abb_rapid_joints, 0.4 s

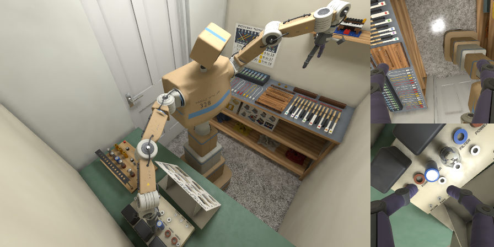R joints 87 59 -117 39 -70 22 -67, 349 -637 209, -1 2 -100, -78 62 2, 42, tips 0 -30 146, 0 29 147. L joints 148 2 146 44 -45 113 -163, 388 436 696, 0 0 -100, 0 -100 0, 126, tips 0 75 146, 0 -74 147. Torso joints 675. Base. Camera 679 -614 1227, -55 37 -74, 62 78 -7
T_ROB_R: MoveAbsJ [86.9,58.7,-116.6,38.6,-70.3,22.3,-67.4], vmax, fine, tool0;
T_ROB_R: g_MoveTo 42.3;
T_ROB_R: Set_thumb [0.0,-29.7,145.6];
T_ROB_R: Set_index [0.0,29.2,146.5];
T_ROB_L: MoveAbsJ [147.8,1.7,145.9,44.4,-45.0,113.4,-163.0], vmax, fine, tool0;
T_ROB_L: g_MoveTo 126.1;
T_ROB_L: Set_thumb [0.0,74.6,146.0];
T_ROB_L: Set_index [0.0,-74.1,146.5];
Set_torso [675.4];
Set_base [0.0,0.0,0.0];

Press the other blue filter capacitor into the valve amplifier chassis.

T_ROB_R: MoveAbsJ [86.9,58.9,-116.6,38.8,-70.3,22.3,-67.5], vmax, fine, tool0;
T_ROB_R: g_MoveTo 42.6;
T_ROB_R: Set_thumb [0.0,-29.4,145.6];
T_ROB_R: Set_index [0.0,29.6,146.7];
T_ROB_L: MoveAbsJ [148.3,1.4,145.9,45.1,-45.3,113.1,-163.3], vmax, fine, tool0;
Set_base [-5.2,-1.3,0.0];
